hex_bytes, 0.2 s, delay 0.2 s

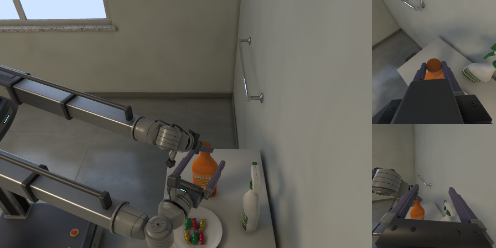R 32 631 564, 47 0 88, 88 0 -47, 80. L 40 799 776, 48 70 53, 74 0 -67, 39. Camera 1065, -2 66 75, 100 3 0

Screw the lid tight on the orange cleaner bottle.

7F37F97FA8008008000007FD8038157F07D87F896F
